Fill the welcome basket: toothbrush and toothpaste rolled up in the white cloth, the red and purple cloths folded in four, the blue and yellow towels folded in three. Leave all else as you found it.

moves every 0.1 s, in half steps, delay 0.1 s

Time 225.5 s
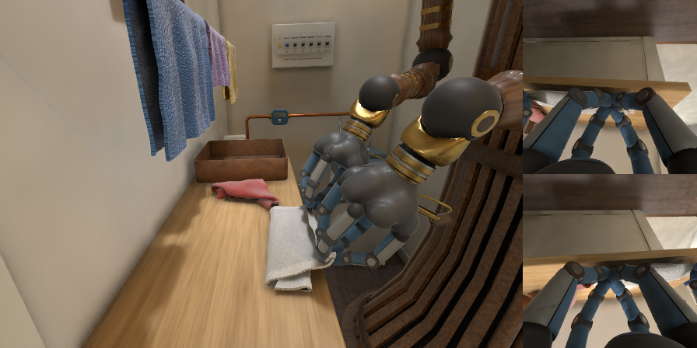C521 R530574389449585488443456431005t500487676i509499673m500511674r488502675e636499474 L530574345450586514555544429003t500514677i510502674m499491674r486497677e665490354

R520504502503502505500 L518504500496498507500e528486493
R520504500505502507500 L520504500496498507500e528486491
R518506500505502507500 L520504500497498505500e527486499
R516506501503502505500 L516504501497498505500
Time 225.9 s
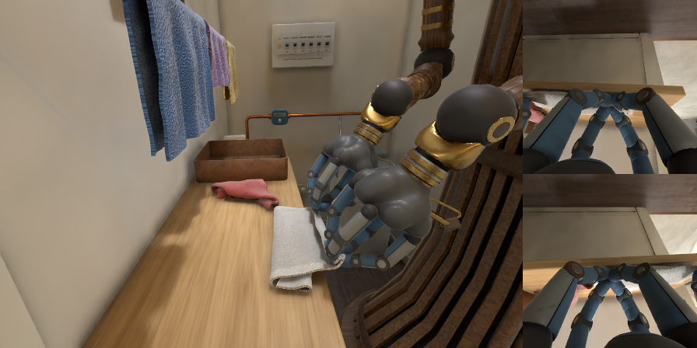C521 R534575389445583491444456430005t500487676i509499673m500511674r488502675e638499475 L534575344446583510554545429003t500514677i510502674m499491674r486497677e670487353

R512502500502502502500 L512504500497498505500
R508500502
L504500501
hold
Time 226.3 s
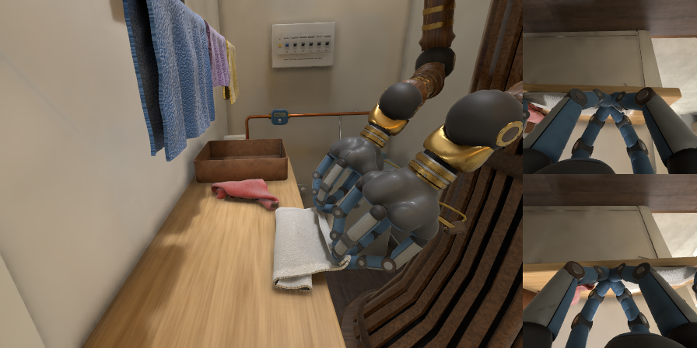C521 R536576389444583492444456430005t500487676i509499673m500511674r488502675e638499475 L535576345444582509554545429003t500514677i510502674m499491674r486497677e672486353

R500500500
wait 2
L500498500
R500500502 L500500500
L500500500
hold
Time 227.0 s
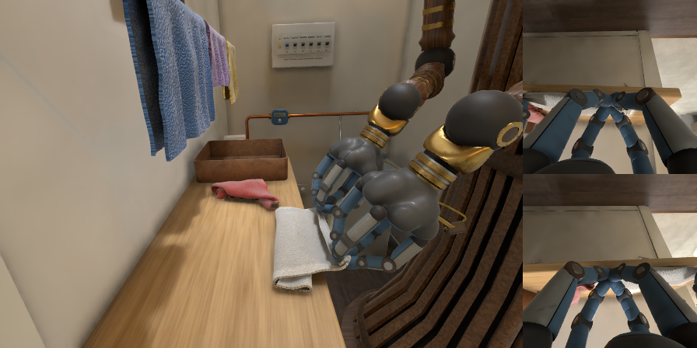C521 R535576389444583492444456430005t500487676i509499673m500511674r488502675e638499475 L535576344444582509554545429003t500514677i510502674m499491674r486497677e672486353

hold
R502502500 L500502500
R502506500 L500506502
R500508500t500504498i497501499m500495498r506498497 L500508502500500498500t500495497i497498498m501504498r509503495
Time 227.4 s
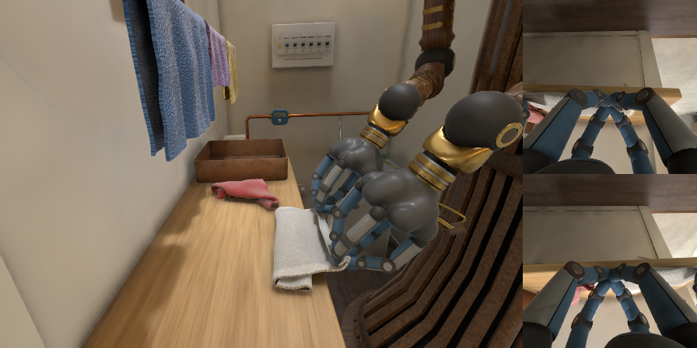C521 R535577389444583492444456430005t500487676i509499673m500512674r488502675e638499475 L535577345444582509554545429003t500514677i509502674m499491674r486497677e672486353

R500508502t500497501i506501503m500504502r497498501 L500508500t500501500i505498503m501495503r500503500
R500506502500500502500t500489503i514501505m500512504r488498504 L500506500t500510502i514498505m501485505r490503502
R502504500t500492503i511501505m500509504r490498504 Lt500506502i510498505m501488505r493503502
Rt500490502i512500503m500511503r488500503 L502500502t500510501i512499503m500487503r488503502
